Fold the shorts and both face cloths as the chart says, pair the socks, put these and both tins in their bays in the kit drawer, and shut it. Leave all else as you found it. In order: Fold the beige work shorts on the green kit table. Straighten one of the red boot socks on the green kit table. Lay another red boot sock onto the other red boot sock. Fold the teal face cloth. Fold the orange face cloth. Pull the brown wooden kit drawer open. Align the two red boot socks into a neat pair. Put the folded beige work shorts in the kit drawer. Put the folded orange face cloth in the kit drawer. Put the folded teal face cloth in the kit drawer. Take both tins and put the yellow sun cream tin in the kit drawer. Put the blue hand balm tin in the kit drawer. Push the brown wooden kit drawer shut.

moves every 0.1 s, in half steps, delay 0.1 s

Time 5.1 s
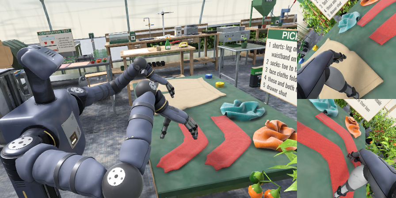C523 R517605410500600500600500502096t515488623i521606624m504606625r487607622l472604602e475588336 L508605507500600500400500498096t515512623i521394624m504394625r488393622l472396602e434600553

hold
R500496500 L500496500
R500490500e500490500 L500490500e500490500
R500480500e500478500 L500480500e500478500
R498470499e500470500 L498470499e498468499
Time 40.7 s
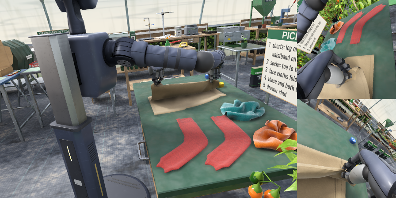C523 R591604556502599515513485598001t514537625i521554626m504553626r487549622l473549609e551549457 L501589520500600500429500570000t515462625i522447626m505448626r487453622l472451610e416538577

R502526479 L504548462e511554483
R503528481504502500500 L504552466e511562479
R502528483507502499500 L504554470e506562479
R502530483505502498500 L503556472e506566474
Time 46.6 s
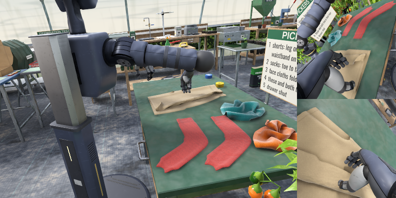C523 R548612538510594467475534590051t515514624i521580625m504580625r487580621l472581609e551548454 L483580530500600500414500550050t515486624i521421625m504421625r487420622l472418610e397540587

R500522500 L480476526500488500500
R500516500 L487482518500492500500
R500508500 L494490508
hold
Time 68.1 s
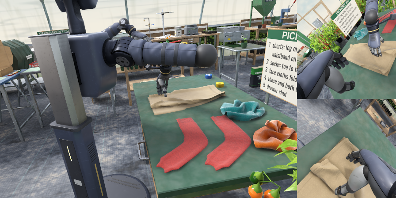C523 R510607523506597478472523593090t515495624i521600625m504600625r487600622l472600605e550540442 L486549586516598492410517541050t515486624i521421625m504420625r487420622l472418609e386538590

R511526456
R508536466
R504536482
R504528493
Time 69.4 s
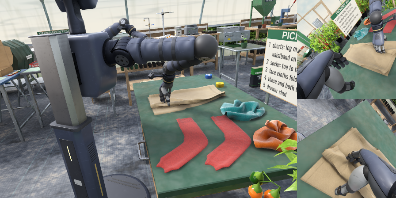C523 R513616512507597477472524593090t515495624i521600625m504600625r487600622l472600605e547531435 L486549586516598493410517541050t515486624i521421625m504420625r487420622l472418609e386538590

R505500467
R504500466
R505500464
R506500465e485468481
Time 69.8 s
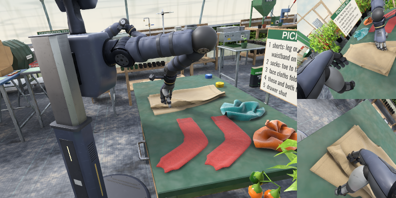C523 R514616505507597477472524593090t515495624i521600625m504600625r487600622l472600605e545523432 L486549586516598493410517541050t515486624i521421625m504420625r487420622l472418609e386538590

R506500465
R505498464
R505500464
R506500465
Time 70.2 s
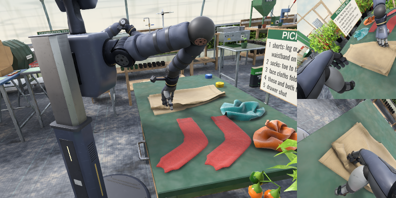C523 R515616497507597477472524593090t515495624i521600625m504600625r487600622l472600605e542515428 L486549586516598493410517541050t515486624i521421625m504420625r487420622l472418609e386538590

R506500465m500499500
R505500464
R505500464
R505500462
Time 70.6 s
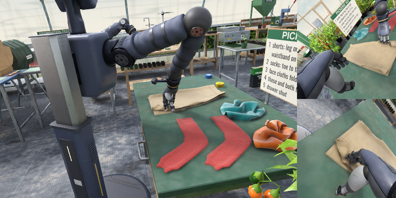C523 R516616489507597477472524593090t515495624i521600625m504599625r487600622l472600605e538507426 L486549586516598493410517541050t515486624i521421625m504420625r487420622l472418609e386538590

R507500463
R508500466
R507498468
R509496469
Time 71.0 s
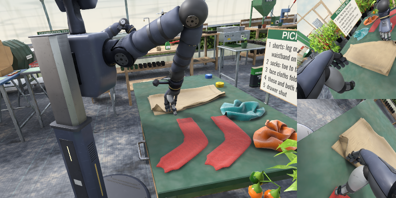C523 R518616481507597477472524593090t515495624i521600625m504599625r487600622l472600605e535500425 L486549586516598493410517541050t515486624i521421625m504420625r487420622l472418609e386538590

R511492470
R509490473
R507490481
R506492487
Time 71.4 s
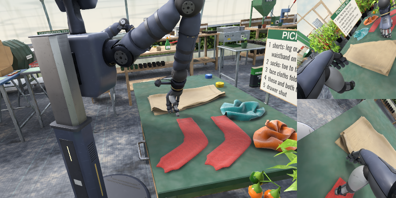C523 R520614475507597477472524593090t515495624i521600625m504599625r487600622l472600605e532492430 L486549586516598493410517541050t515486624i521421625m504420625r487420622l472418609e386538590

hold
R501498498
hold
hold
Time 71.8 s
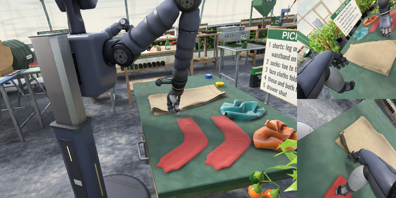C523 R521614474507597477472524593090t515495624i521600625m504599625r487600622l472600605e532488434 L486549586516598493410517541050t515486624i521421625m504420625r487420622l472418609e386538590

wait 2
R502500514t500510500i500491500m500492500r500492500l501493503 L489500504500496500500
R504498531500502500500t500513500i500488500m500488500r500488500l501490504 L478502509501490498500
R507494548500504500500t500512500i500489500m500488500r500488500l501491504 L464504518501484498500
R508490564500504500500t500511500i500489500m500488500r500488500l500491502e516526495 L454504524500478500500e439502510
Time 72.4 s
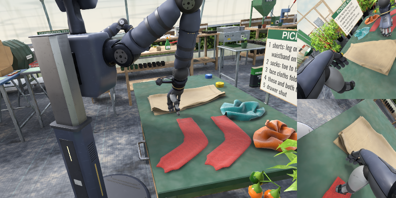C523 R521614477506597477473524593074t515503624i521591626m504592625r487593622l472594607e533489434 L483549586517598493409518537050t515486624i521421625m504420625r487420622l472418609e383538591

R510488574500506500500t500506500i500497500m500499500r500494500l500494501e520536492 L448504528498474499500e431500508
R510486579500506500500t500518498i500491499m500496499r500495500l500494500e522542496 L446504527499474497500
R508484578500506500500t499500500i500499500m500499500r500497500l499502498e524546501 L446504527501474498500
R505480579501506498500t500512498i500491499m500493499l499499498e526550506 L449504526500472500500
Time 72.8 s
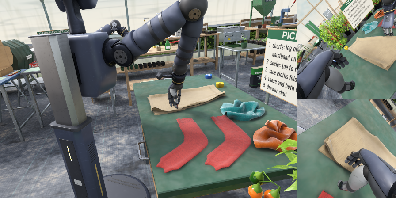C523 R523611493505597476477524594053t515515624i521582625m504584625r487582622l473583611e537496434 L473550592519598496404519520050t515486624i521421625m504420625r487420622l472418609e369539592

R504480576501506498500t500495500i501500500m500497500e528556507 L450504524500472500500
R503480575500506500500t500496500 L453504523499474497500
R504478573t500493501 L456504521498474499500
R502478572503504499500 L461502521500472500500
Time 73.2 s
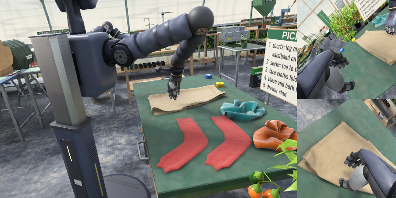C523 R524607510505597476481525595046t515517624i521579625m504579625r488580622l472582609e544509435 L462551598520598501402520499050t515486624i521421625m504420625r487420622l472418609e356540592

R501476570503506499500 L465500521501474498500
R500474567504506502500 L466500519499476497500
R499474564507506504500 L467502517499480497500
R497472564513504504500 L470502516497484496500
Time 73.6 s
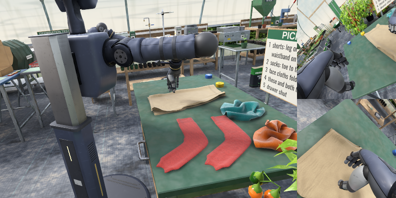C523 R524601525503597477484523596050t515514624i522579625m504579625r488580622l472582609e549532438 L453552602521598504404522480050t515486624i521421625m504420625r487420622l472418609e346540590

R493468563515504505500 L471500517497486496500
R491466563515504505500 L471500517497486496500
R489464562515504505500 L472500515497486496500
R487462561515504505500 L472500515496486494500
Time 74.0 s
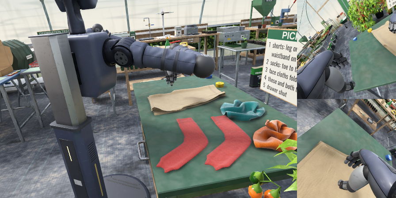C523 R523595540498599487487512598050t515514624i522579625m504579625r488580622l472582609e549552446 L447552606523597505408524468050t515486624i521421625m504420625r487420622l472418609e340541588

R486458560515506505500 L472500515496486494500
R482456558515506505500 L473500513497486496500
R480454557515504505500 L475498514497486496500
R478452556515504505500 L478500513497484496500
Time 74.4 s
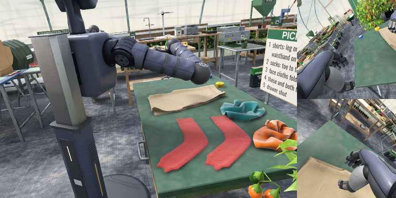C523 R519585554494600499491500600050t515514624i522580625m504579625r488580622l472582609e548562457 L441552609527596506413526458050t515486624i521421625m504420625r487420622l472418609e333541585

R477450555515504505500 L479500512498484495500
R475448555515504505500 L479500512498486495500
R471446553515504505500 L481500511497486496500
R470444552517506506500 L484500510496486496500
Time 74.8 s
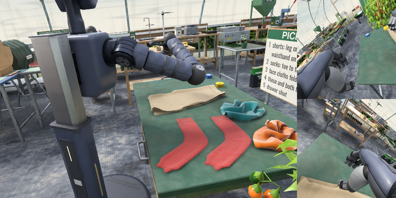C523 R514574567489599510494489599050t515514624i522580625m504579625r488580622l472582609e546566471 L436552612530595507420529448050t515486624i521421625m504420625r487420622l472418609e329542583

R470444550517506506500 L487500509496486494500e482492491
R469442549515504505500 L487500509498486495500e482494491
R469442545513504504500 L487500507497486496500
R469446540513504504500 L491502504497488496500
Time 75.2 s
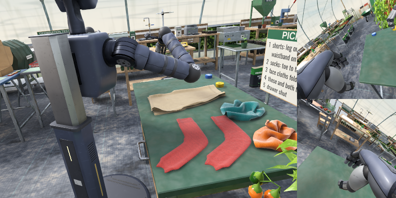C523 R507562578485596522498477597050t515514624i522580625m504579625r488580622l472582609e544567485 L433552615532594508427531439050t515486624i521421625m504420625r487420622l472418609e325541581

R476460530511502505500 L496500504499490497500
R485472521507502504500 L499498502499494497500
R493484510 L500498500
hold
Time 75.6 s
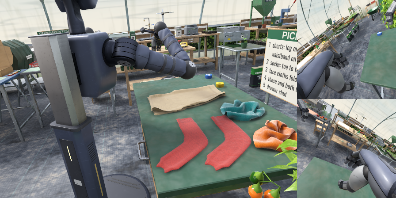C523 R502552586483594530501470595050t515514624i522580625m504579625r488580622l472582609e541566495 L432552615534594509433531433050t515486624i521421625m504420625r487420622l472418609e324542580

hold
hold
B503500502
B512500506
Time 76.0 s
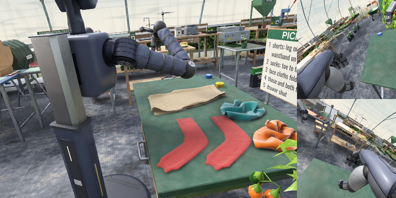C523 R501552586483594530502470595050t515514624i522580625m504579625r488580622l472582609e541566495 L432552615534594509433531433050t515486624i521421625m504420625r487420622l472418609e324542580

B526500513
R503504508500500500500 B539501520
R503506513 B549501526
B556501528
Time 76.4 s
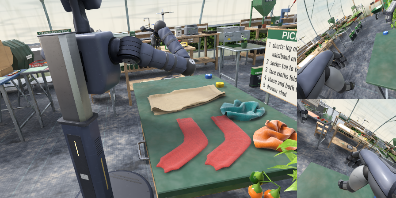C523 R501551602482594530497469595050t515514624i522580625m504579625r488580622l472582609e544566509 L430551628534593511436532430050t515486624i521421625m504420625r487420622l472418609e324542586

B560502530
R498500499 L498500499500498500500 B561502532
B559502529
L498500499 B553501525
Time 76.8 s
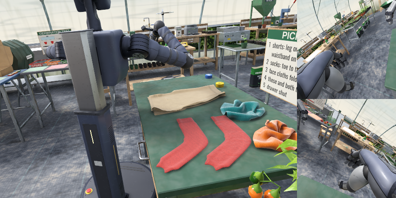C523 R497552635479594528488469594050t515514624i522580625m504579625r488580622l472582609e549566546 L424552654532594514443531424050t515486624i521421625m504420625r487420622l472418609e323542602

B544501521
B533501517
R500494491 L500494491 B521500511
hold
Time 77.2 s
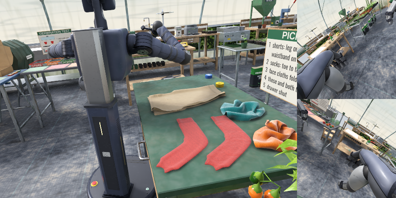C523 R493552657477594526482470594050t515514624i522580625m504579625r488580622l472582609e550566574 L419552672531594516448531420050t515486624i521421625m504420625r487420622l472418609e321542614

L501496494 B501500495
B499500488
B500500479
L503502504 B500500471
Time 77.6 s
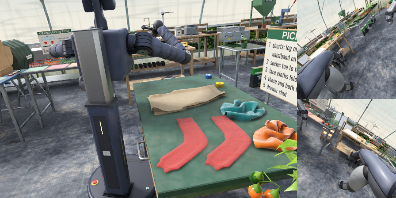C523 R496551655478594527484469594050t515514624i522580625m504579625r488580622l472582609e551566574 L423551672532593516447531421050t515486624i521421625m504420625r487420622l472418609e323542617

R504502502 B500500464
L503500499 B500500457
L502498496500502500500 B500500450
B500500444
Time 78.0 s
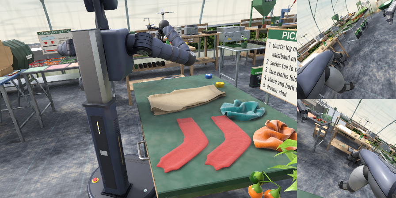C523 R511552647481594529496469595050t515514624i522580625m504579625r488580622l472582609e556566561 L440552672533594512438531428050t515486624i521421625m504420625r487420622l472418609e333542628

B500500439
B500500434
R501500498 L501500498 B500500429
B500500425
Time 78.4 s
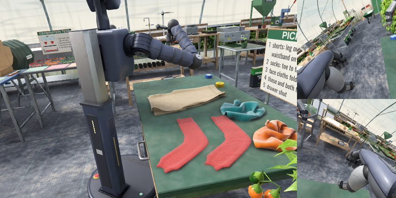C523 R533552629487594532514469594050t515514624i522580625m504579625r488580622l472582609e560566537 L468552667535594505425531442050t515486624i521421625m504420625r487420622l472418609e353542644

B500500422
R501500498 B500500420
B500500419
L501498498 B500500418
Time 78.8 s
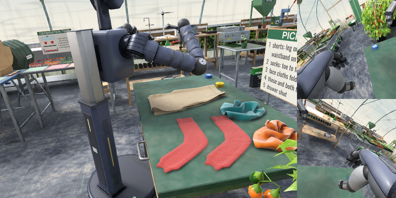C523 R554552601495594535536469588050t515514624i522580625m504579625r488580622l472582609e558566505 L500552654535594496413531462050t515486624i521421625m504420625r487420622l472418610e383542659

L501498498 B500500418
B500500419
B500500422
B500500424
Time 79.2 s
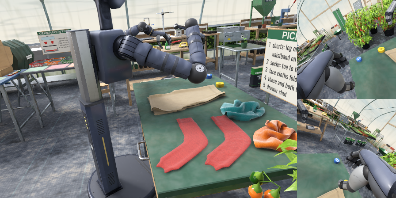C523 R569552567504594535557469576050t515514624i522580625m504579625r488580622l472582609e549566474 L530552632533594487406531485050t515486624i521421625m504420625r487420622l472418609e417542666

B500500427
B500500432
B500500437
L499500502 B500500442
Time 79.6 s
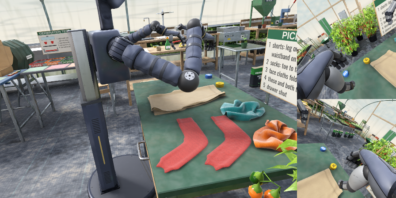C523 R574552536511594533572469562050t515514624i522580625m504579625r488580622l472582609e534566449 L550552608529594481405531506050t515486624i521421625m504420625r487420622l472418609e449542665

R499498502 B500500448
B500500455
B500500462
R499500502 L498500504 B500500469
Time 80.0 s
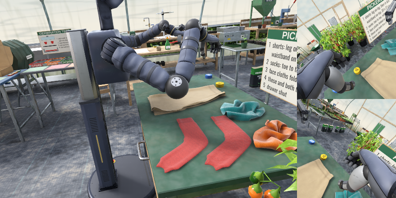C523 R574552514516594531581469550050t515514624i522580625m504579625r488580622l472582609e520566433 L561552588526594476407531520050t515486624i521421625m504420625r487420622l472418609e471542660

B500500477
R498500504 B500500485
R500500504 B500500493
L499500502
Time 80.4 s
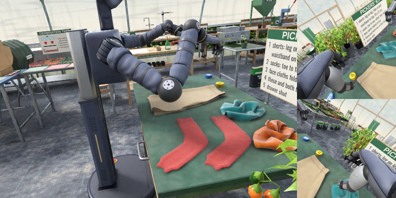C523 R572552505518594530584469545050t515514624i522580625m504579625r488580622l472582609e512566426 L564552580525594475409531526050t515486624i521421625m504420625r487420622l472418609e480542657

hold
hold
hold
R508508506499500502500t500498500i499501500m500502500r500502500l500502500 L511508496501500503500t500501500i500499500m500499500r500499500l500499500
